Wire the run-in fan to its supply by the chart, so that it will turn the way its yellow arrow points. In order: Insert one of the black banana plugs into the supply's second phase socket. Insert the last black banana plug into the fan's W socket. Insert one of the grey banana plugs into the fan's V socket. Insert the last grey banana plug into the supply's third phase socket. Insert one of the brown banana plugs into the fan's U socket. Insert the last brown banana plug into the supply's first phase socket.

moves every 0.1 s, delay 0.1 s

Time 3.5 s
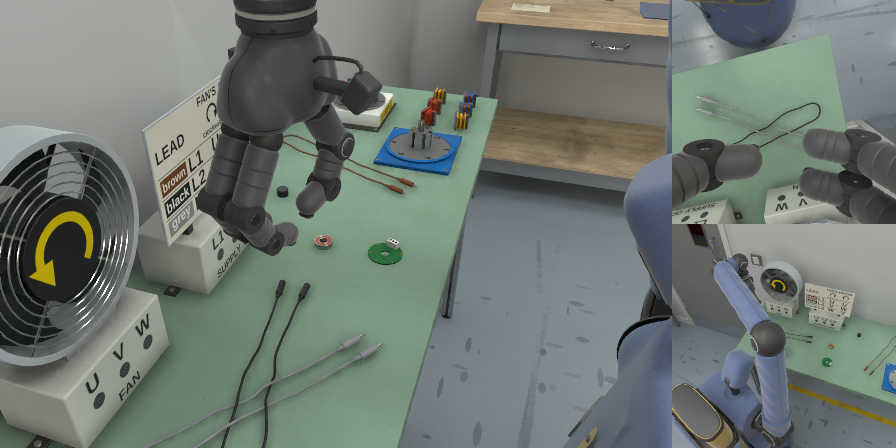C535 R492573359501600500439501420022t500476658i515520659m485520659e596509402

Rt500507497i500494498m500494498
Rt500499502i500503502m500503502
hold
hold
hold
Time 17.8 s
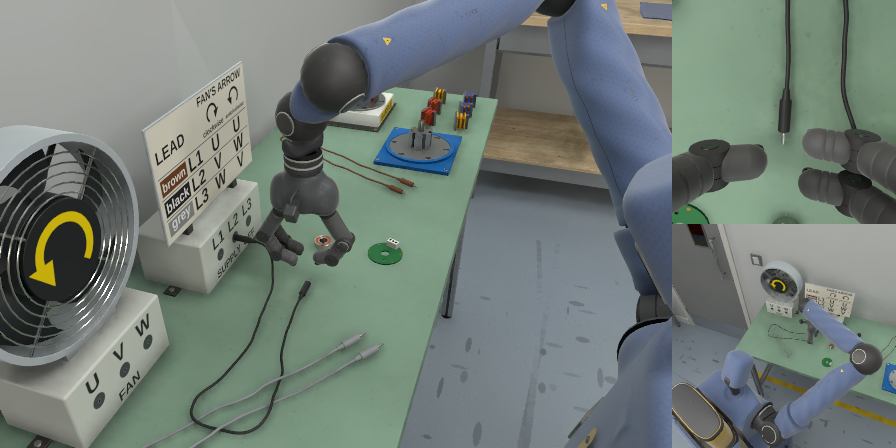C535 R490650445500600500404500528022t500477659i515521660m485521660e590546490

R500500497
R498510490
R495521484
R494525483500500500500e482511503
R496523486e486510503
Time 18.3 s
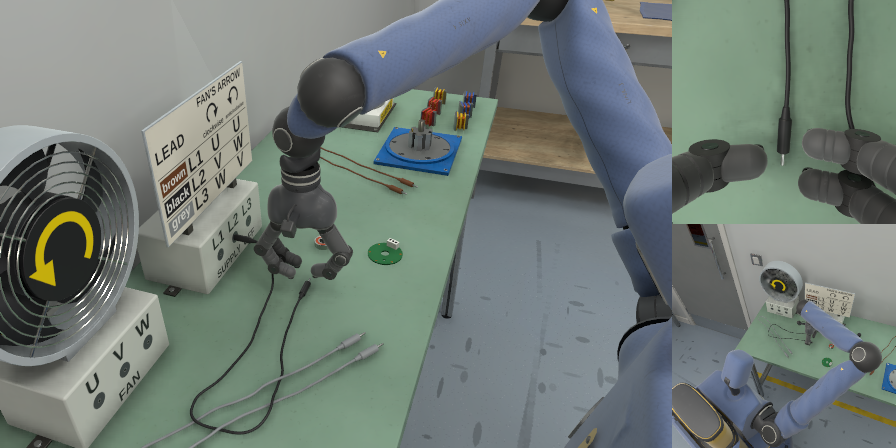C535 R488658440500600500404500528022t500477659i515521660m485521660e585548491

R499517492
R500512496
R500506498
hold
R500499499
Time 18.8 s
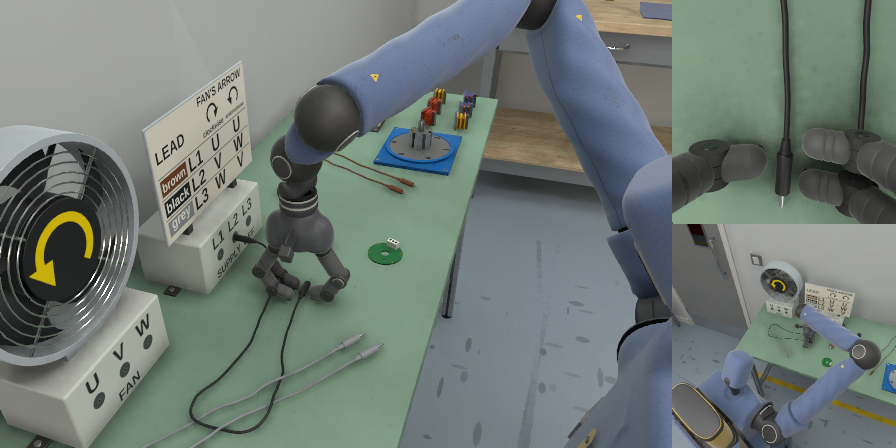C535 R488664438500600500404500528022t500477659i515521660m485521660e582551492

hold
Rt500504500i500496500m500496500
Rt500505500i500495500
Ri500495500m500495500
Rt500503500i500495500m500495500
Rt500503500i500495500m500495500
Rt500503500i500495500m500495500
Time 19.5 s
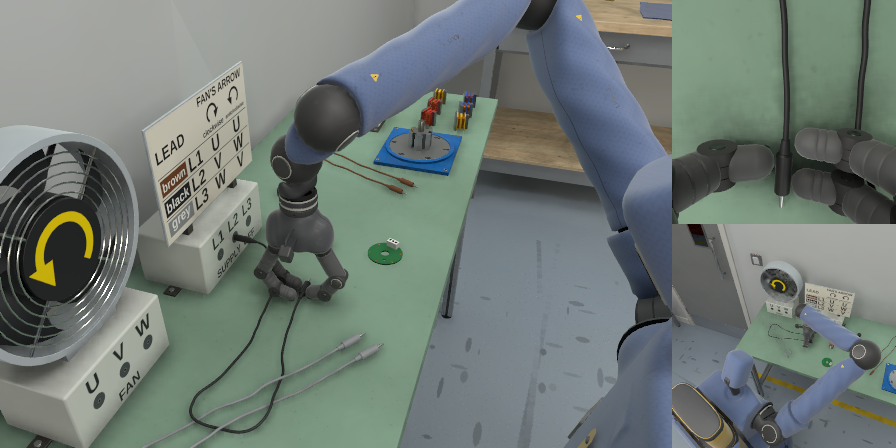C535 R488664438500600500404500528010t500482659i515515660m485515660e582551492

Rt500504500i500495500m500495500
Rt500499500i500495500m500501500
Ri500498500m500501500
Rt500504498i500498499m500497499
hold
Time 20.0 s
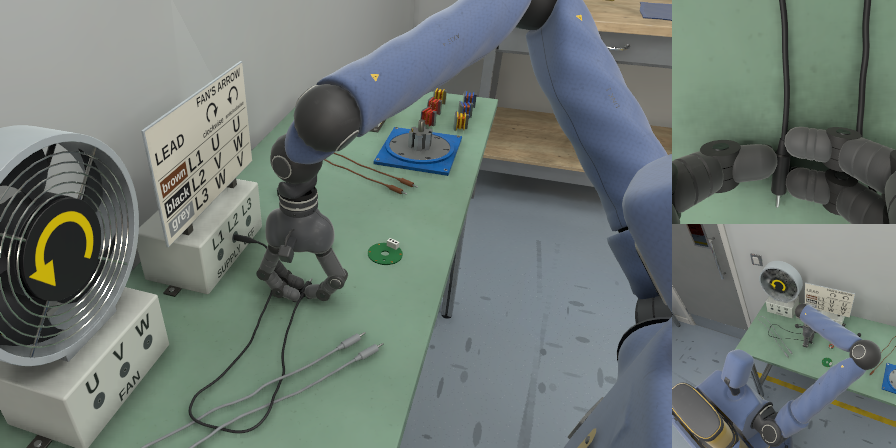C535 R488664438500600500404500528006t500483659i515510660m485513660e582551492

Ri500499499
Ri500498499
Rm500496499
hold
R500498499
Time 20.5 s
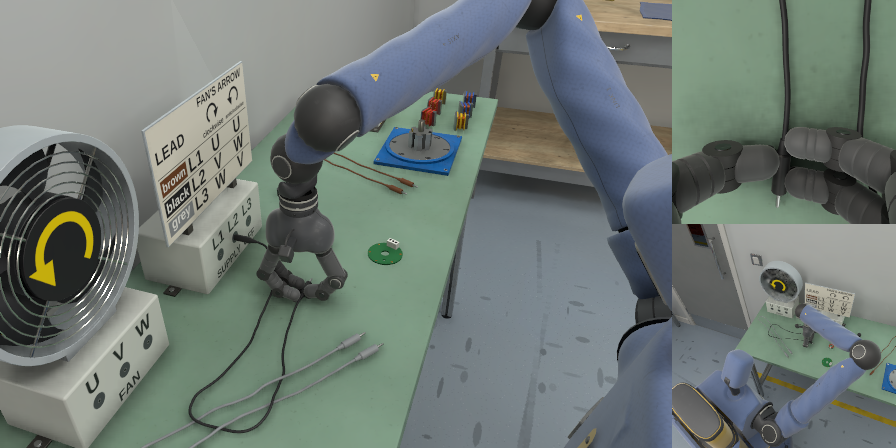C535 R488664438500600500404500528003t500485659i515510660m485512661e582551492

R500488498
R499476496500499500500
R494464489500491500500t500505498i500497498m500496498e504481483
R488458480500482500500e499475473
R483456471501474500500e493474465
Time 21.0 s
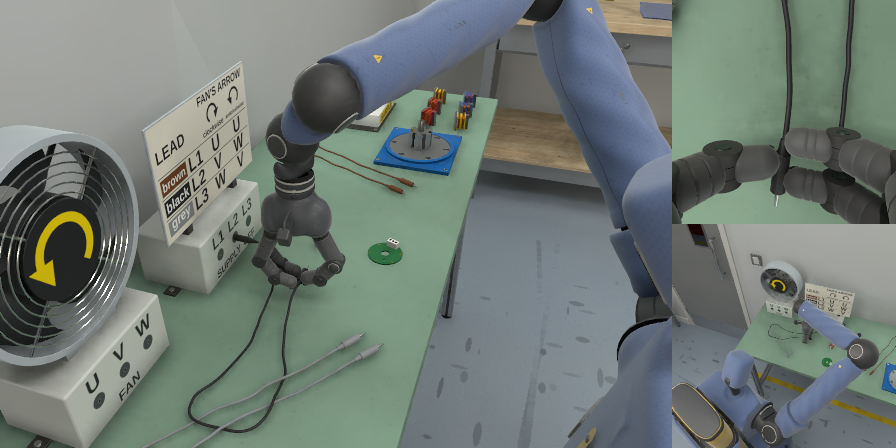C535 R485650434500600500401500516003t500485659i515510660m485511661e583544485

R480461466501469500500t500506497i500496498m500495498e488477462
R478472463500466500500e484481462
R477482462500466500500t500507496i500495497m500494497e481485464
R477491462500465500500e478490467
R477497462500465500500e478493469
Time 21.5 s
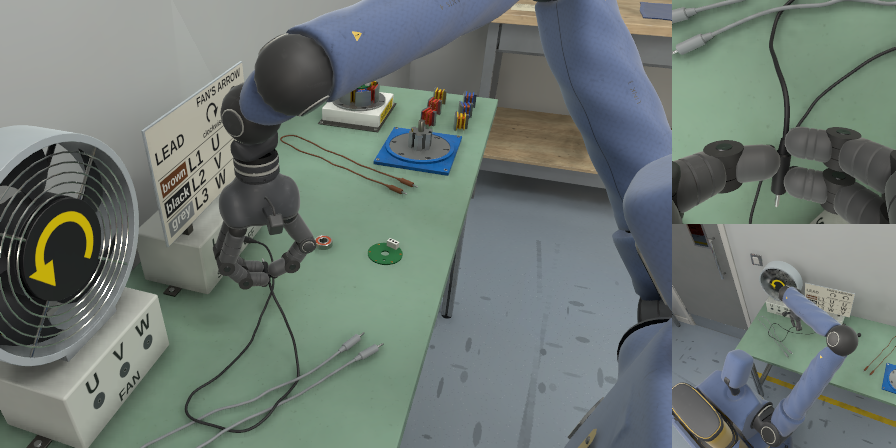C535 R473637415500600500410500456003t500486659i515510660m485511661e575533464

R478504463500465500500t500508495i500493496m500493496e477496470
R478508463500466501500e477498471
R478515464500467501500t500509494m500492495e476502474
R480521466500469501500e474505478
R482523472500474501500t500510494i500492496m500491495e476507483
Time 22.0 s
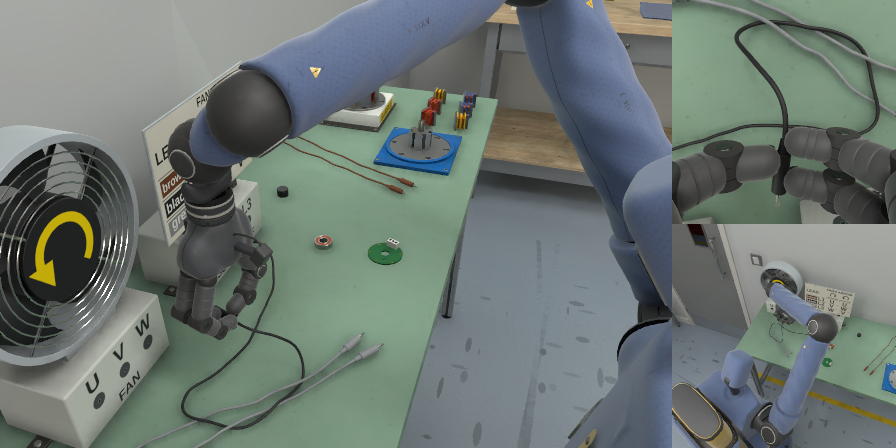C535 R462644397501600500453501412002t500486659i515510660m485511660e562532447

R484522479499480501500e479508488
R487518489499489501500
R490513497500496501500t500511494i500491495m500490495
R494506500t500512493m500489494
R498501500500500500500
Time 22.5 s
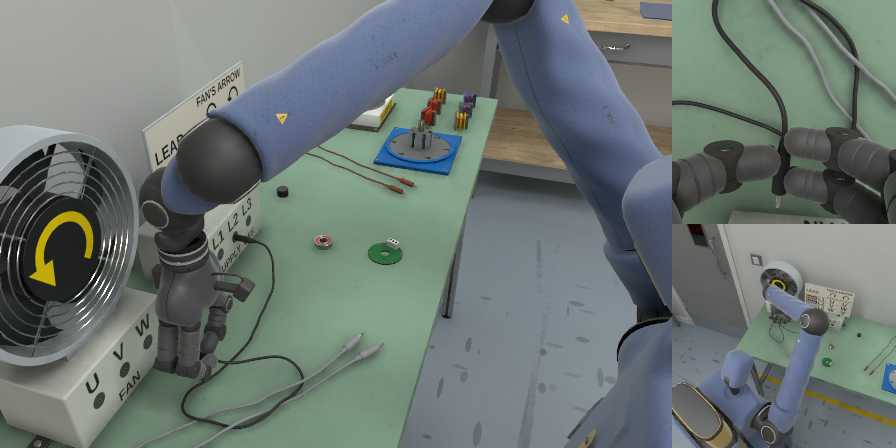C535 R455653392500600500471500404002t500486659i515509660m485511661e554535443

R500499499t500513492i500490494
hold
Ri500489493m500488493
R498499500
R489500503t500514491i500488493m500487493
R481500506
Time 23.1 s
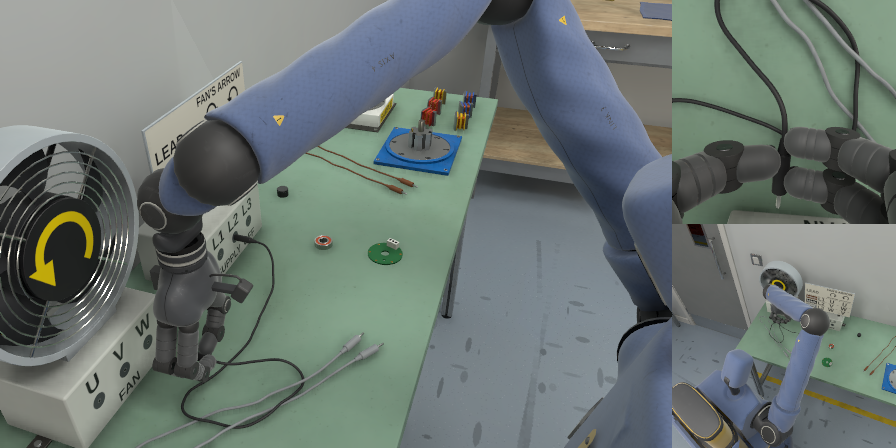C535 R454652392500600500471500404002t500486659i515509660m485511661e553536442

R478501507500501499500t500515490i500488492m500486492
R480501507
R485500505t500517489i500487492m500485492
R490499503
R493498502
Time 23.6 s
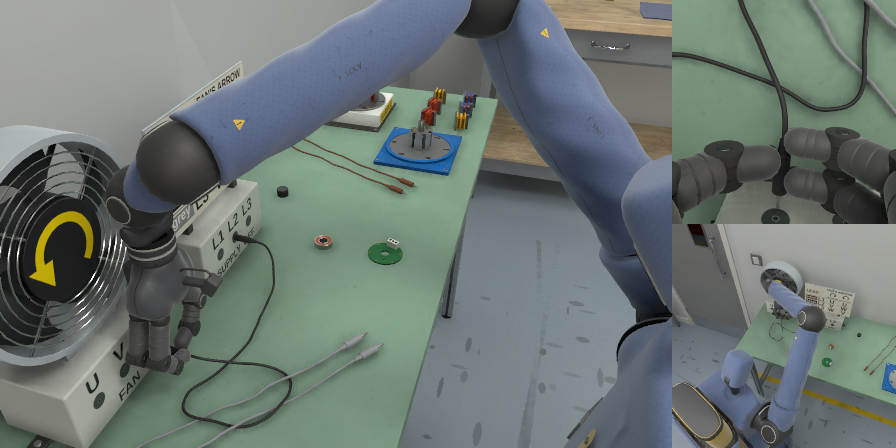C535 R444653396501600500470500405002t500486659i515509660m485511661e547539439

R494498502t500518488i500485491m500484491
R496499501
hold
Rt500519487i500484490m500483490
hold
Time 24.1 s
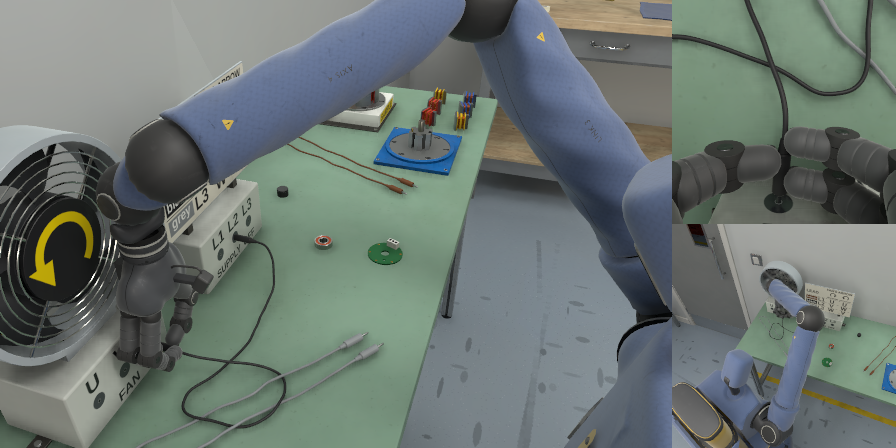C535 R442653397501600500470500405002t500486659i515509661m485511661e547540438

Rt500520486i500483489m500482489
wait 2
R498499499t500521485i500482488m500481488
R496499500
R494499501t500522484m500480488
R493499501e496502496
R492499502t500523483i500481487e496502495
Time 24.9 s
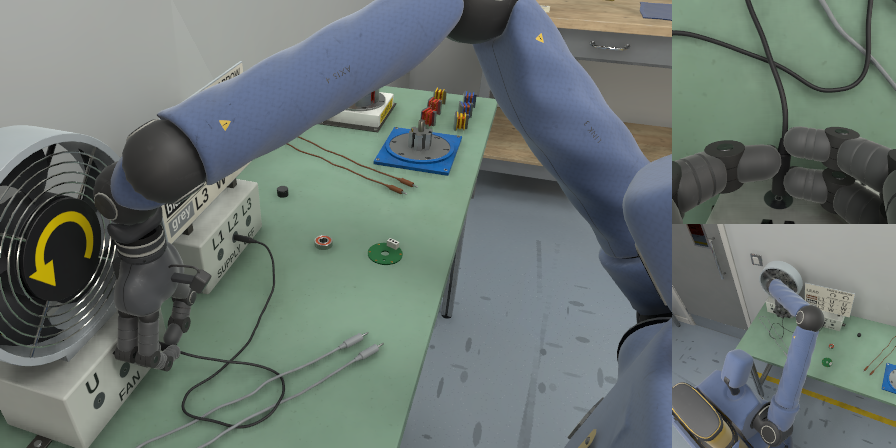C535 R441653397501600500470500405002t500486659i515509661m485511661e546540437

R492499502e495503496
Rt500524483i500480487m500479487e496503498
R493500501
Rt500525482i500479486m500478486
hold
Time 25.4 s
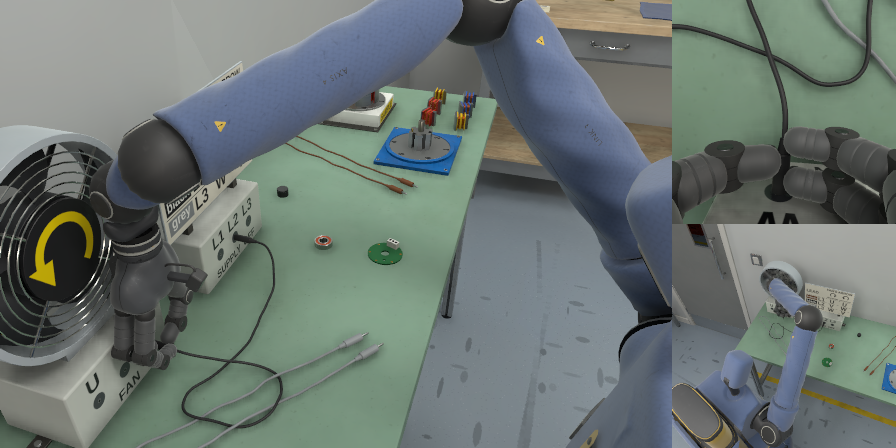C535 R440653397501600500470500405001t500486659i515509661m485511661e545540436

R494500501t500525481
R496500501t500521485i500484489m500482489
R499500500t500508494i500497495m500495495
R499500499t500494498i500509498m500507498
Rt500491500i500512500m500511500
Rt500489501i500513501m500511501
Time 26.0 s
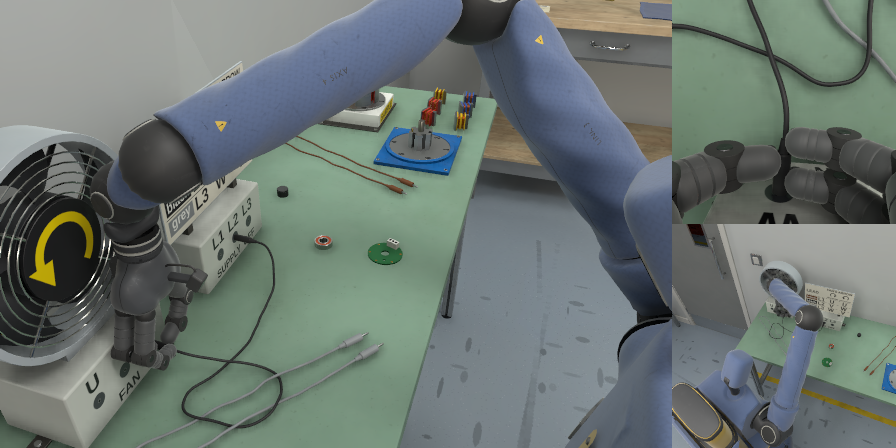C535 R440653397501600500470500405007t500484657i515513659m485514659e545540437

Rt500494501i500506501
Rt500499500m500504500
Rm500501500
R501499499m500499500
hold
hold
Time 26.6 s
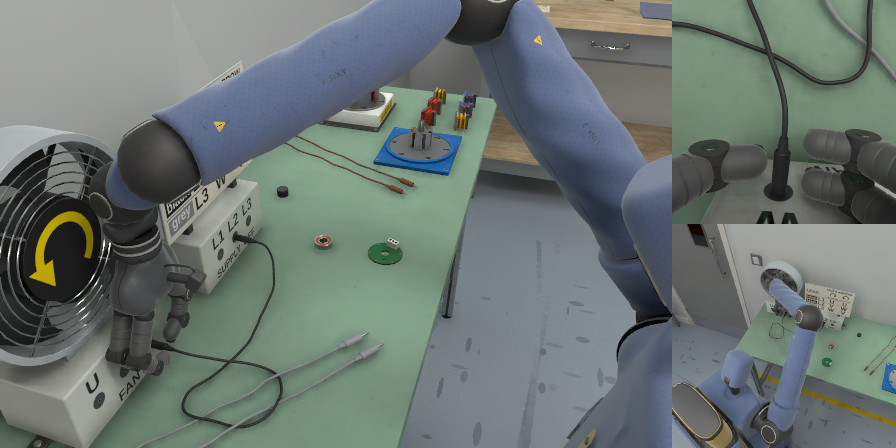C535 R440653397501600500470500405023t500477658i515522660m485522660e546540437

Rm500499500
R501496499500499500500
R505486499500496500500
R510478499500490500500
R516480501501479500500
R520488503501469500500e522481491
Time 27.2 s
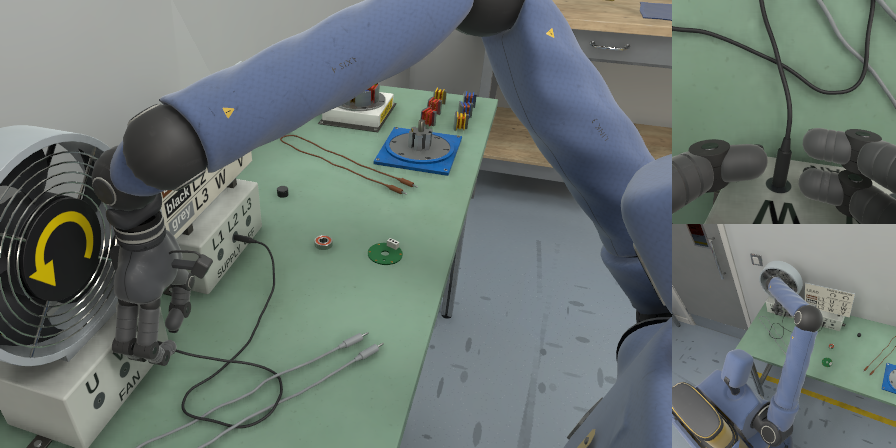C535 R444647398501600500486500401022t500477658i515522660m485522660e551535435

R522491503501465500500e525480492
R523491503501464500500e525481493
R522492503501464500500e525483494
R522493504501464501500e524486498
R522494504501464501500e520491508
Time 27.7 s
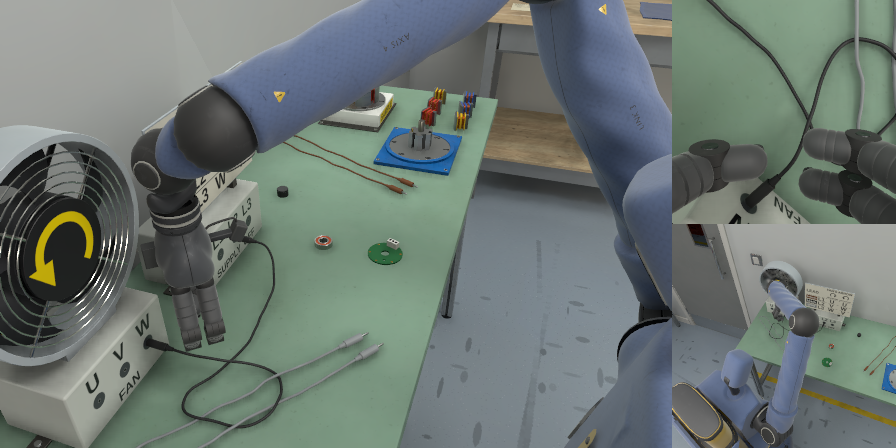C535 R455643400499600502550502414022t500477658i515522660m485522660e566525432

R523495504501464500500e516497518
R523497504501464500500e516497517
R522497504501464501500e517498518
R522497503501464501500e518497517
R522498503501464501500e516500521
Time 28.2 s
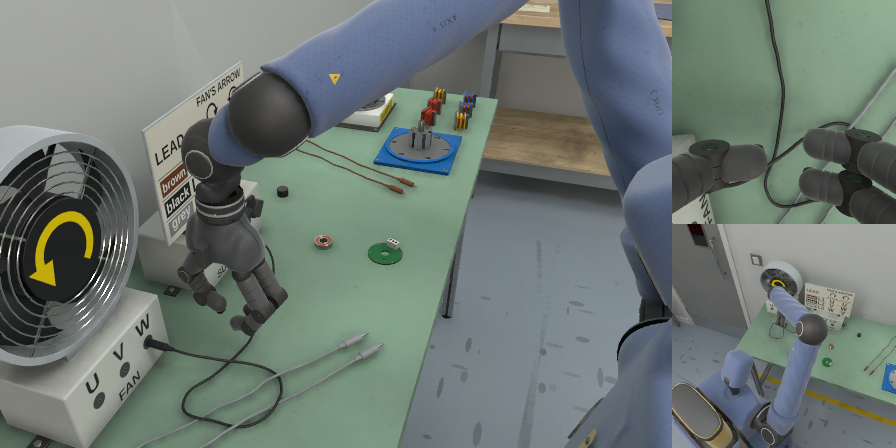C535 R467641403496600502593504464022t500477658i515522660m485522660e576522441

R522498504501464500500e517500520
R522499504500464500500e515503524
R522499503500464501500e517502523
R522499504500464501500
R523499504500464500500e517502519
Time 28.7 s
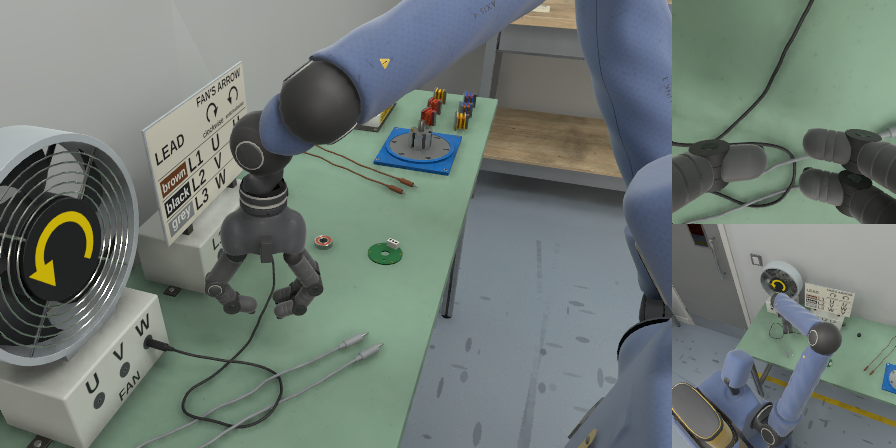C535 R479641406494600499595506529022t500477658i515522660m485522660e587522452

R522500503500464500500e515505521
R521502505500464500500e515505521
R522501504500463500500e513507523
R522501503500463500500
R521503504499464500500
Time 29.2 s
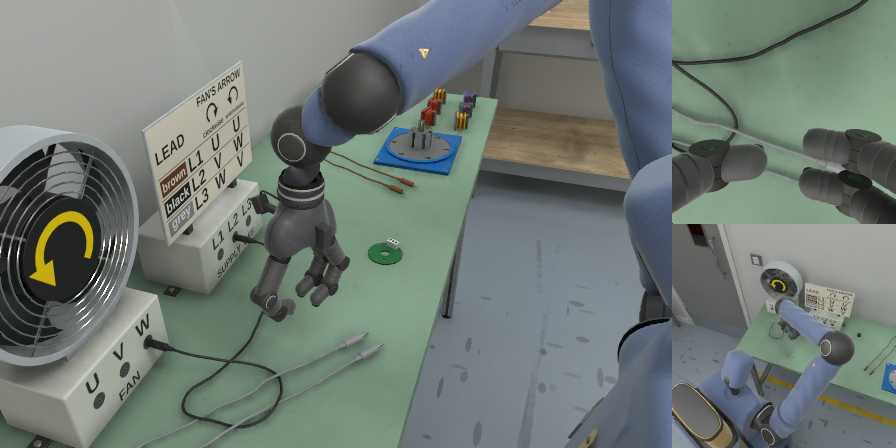C535 R491642408496600494556507583022t500477658i515522660m485522660e595524463

R522504504499464500500e513506517
R522505504499464500500e510509520
R522507504500464500500
R521508504500464500500e509502509
R521508502500465499500e504508516
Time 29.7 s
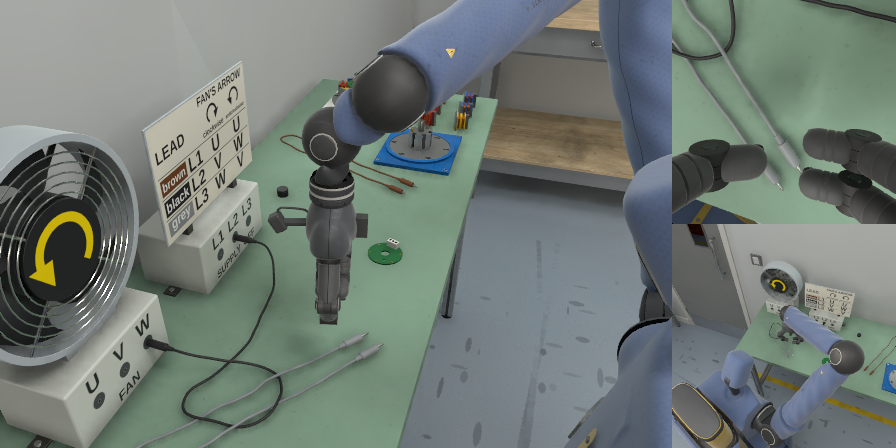C535 R503646411500600491492509599022t500477658i515522660m485522660e602526469

R519509503499468499500
R516509503500473499500
R513506501500477500500
R510504500500483499500
R507502501500489499500
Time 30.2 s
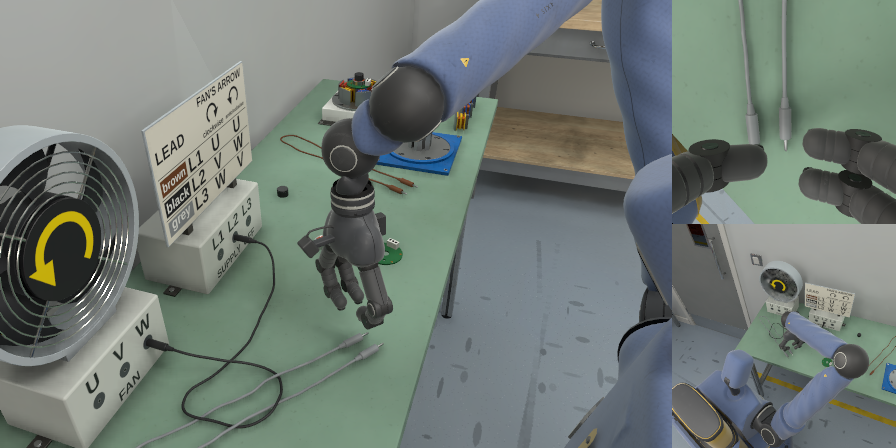C535 R511650413505599491448510585022t500477658i515522660m485522660e604527472

R503500500500494500500
hold
hold
R493510496500501500500
R486521493500502500500
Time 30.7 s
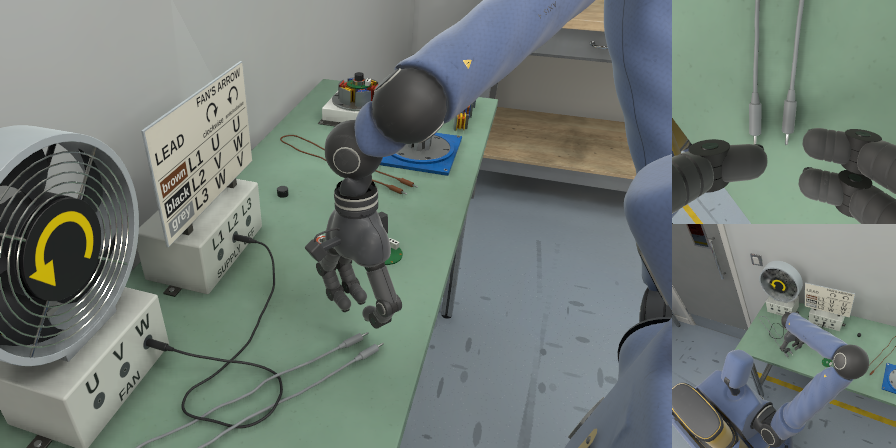C535 R511652413506599491443510582022t500477658i515522660m485522660e603528472

R483525493500502499500e471507498
R487522494501502500500e476506498
R493517496e484506502
R498513499e490506505
R499507501e495504505
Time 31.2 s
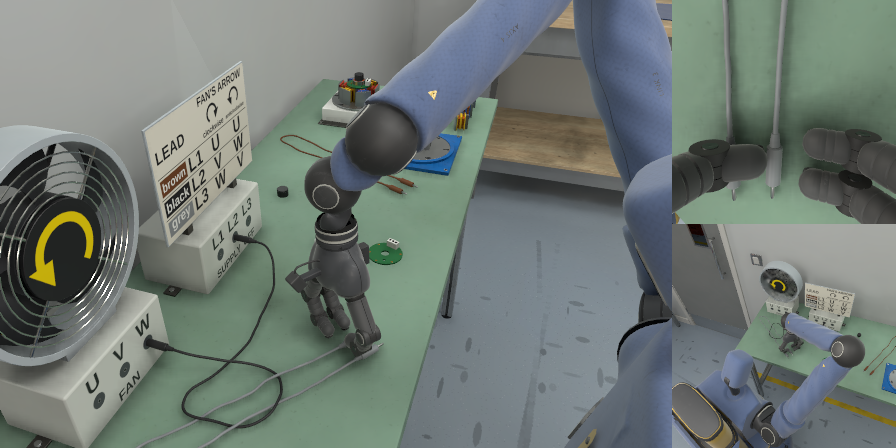C535 R505663411506599492446510583022t500477658i515522660m485522660e591531472

R498503502e498503504
R498501502500500500500e499502503
Re500502502
R500500499
hold
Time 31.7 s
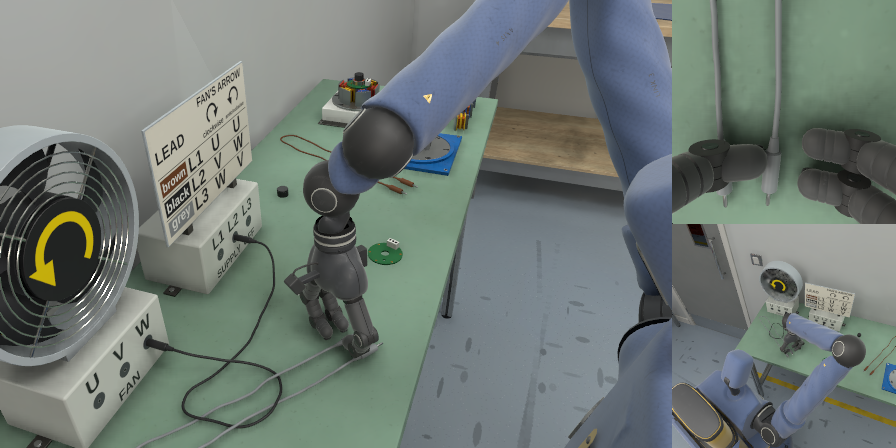C535 R504664412506599492446510583022t500477658i515521660m485521660e591532472

Ri500496500m500497500
Rm500496500
Ri500496500m500496500
Ri500496500m500496500
Ri500496500m500496500
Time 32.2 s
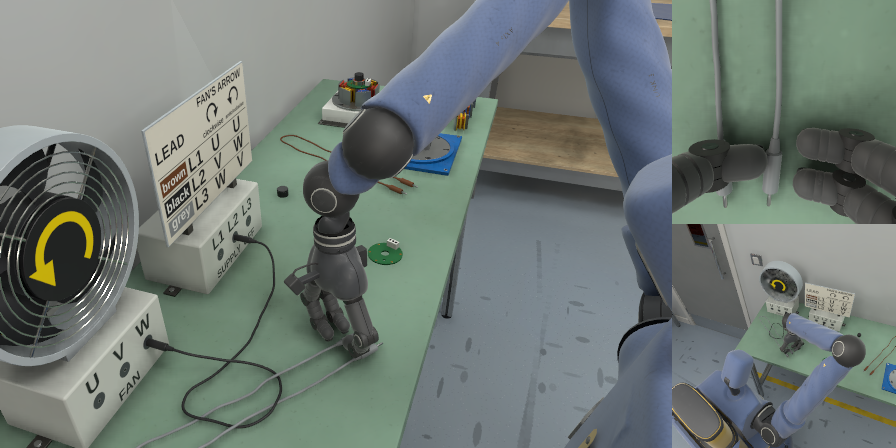C535 R504664412506599492446510583017t500477658i515517660m485516659e591532472

Ri500496500m500496500
Ri500496500m500496500
Ri500496500m500496500
Ri500496500m500496500
Ri500496500m500496500
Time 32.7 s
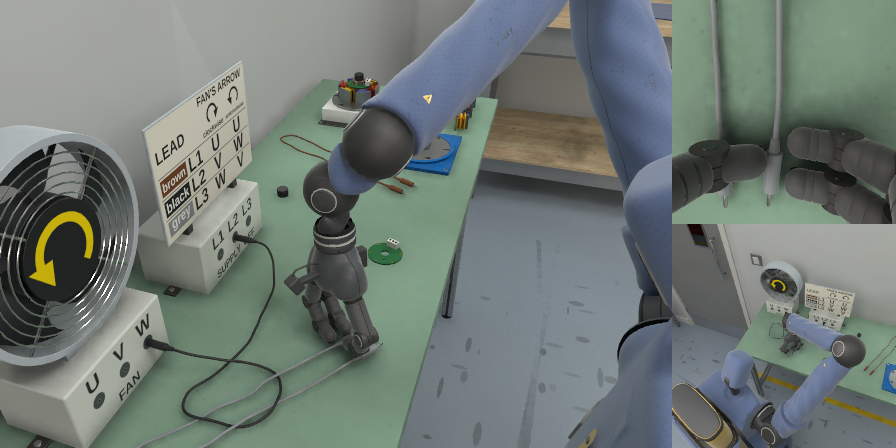C535 R504664412506599492446510583011t500477658i515511660m485510660e591532472

Rt500504499i500499500m500499500
Rt500512495i500495496m500495496
Rt500521489i500487492m500487492
Rt500518490i500487492m500486492
Rt500518490i500486492m500484491
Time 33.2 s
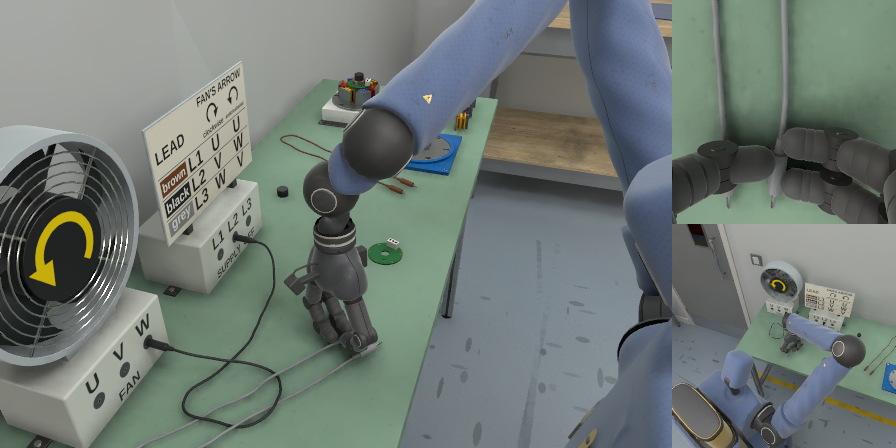C535 R504664412506599492446510583003t500483657i515508659m485509659e591532472

Rt500518489i500485491
Rm500483490
Rt500519488i500484491
hold
Rt500520487i500484490m500482489
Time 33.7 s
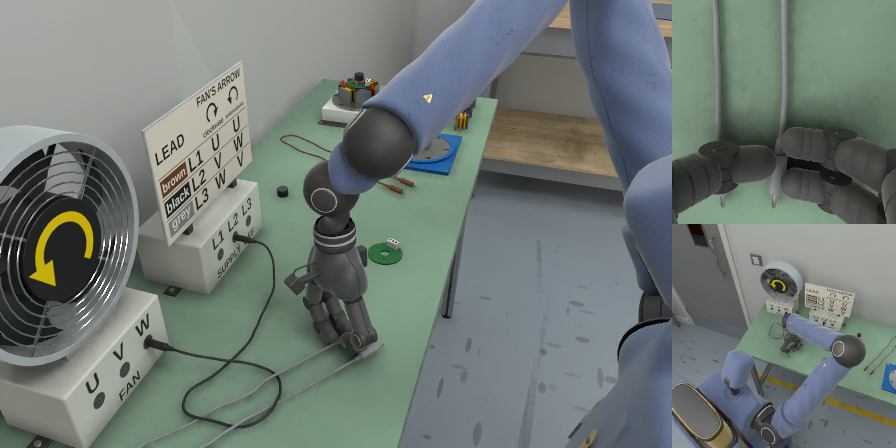C535 R504664412506599492446510583002t500483658i515507660m485509660e591532472

hold
hold
R500487498500501500500t500521486i500483489m500481488
R499475498500504500500
R494469494500515500500t500521485i500482488m500480487
R489470491501527500500e505496497
